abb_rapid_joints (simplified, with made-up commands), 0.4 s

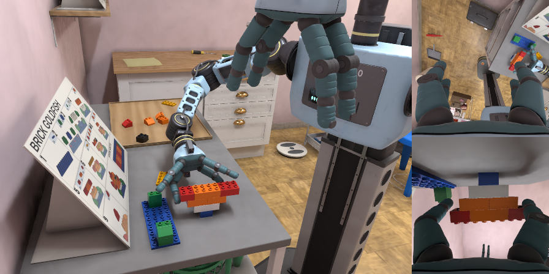R joints 34 64 -58 109 -47 29 13, 469 -102 66, 31 89 -34, -94 34 3, 112, tips 19 -54 130, 19 76 125, -19 95 113, -19 -95 113. L joints 127 6 -112 26 -58 115 -69, 559 164 406, 0 0 -100, 0 -100 0, 112, tips 19 66 131, 19 -66 131, -19 -66 131, -19 66 131. Torso joints 680. Base. Camera 837 367 511, -56 -69 -45, -79 61 4
T_ROB_R: MoveAbsJ [33.5,64.4,-58.3,109.4,-47.4,29.0,12.9], v10, fine, tool0;
T_ROB_R: g_MoveTo 111.7;
T_ROB_R: Set_thumb [18.8,-53.8,130.5];
T_ROB_R: Set_index [18.6,76.3,125.4];
T_ROB_R: Set_middle [-18.6,94.7,112.8];
T_ROB_R: Set_ring [-18.6,-94.6,112.8];
T_ROB_L: MoveAbsJ [126.9,5.8,-112.0,26.5,-57.7,115.2,-69.3], v10, fine, tool0;
T_ROB_L: g_MoveTo 111.7;
T_ROB_L: Set_thumb [18.6,66.1,131.1];
T_ROB_L: Set_index [18.6,-66.1,131.0];
T_ROB_L: Set_middle [-18.6,-66.1,131.0];
T_ROB_L: Set_ring [-18.6,66.1,131.0];
Set_torso [679.6];
Set_base [0.0,0.0,0.0];

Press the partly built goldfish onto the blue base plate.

T_ROB_R: MoveAbsJ [32.7,65.2,-57.5,109.6,-46.2,29.6,11.8], v10, fine, tool0;
T_ROB_R: Set_thumb [18.8,-55.5,131.4];
T_ROB_R: Set_index [18.6,77.5,124.8];
T_ROB_L: MoveAbsJ [126.9,5.8,-112.0,26.5,-57.7,115.2,-69.2], v10, fine, tool0;
Set_base [0.0,-0.1,0.0];
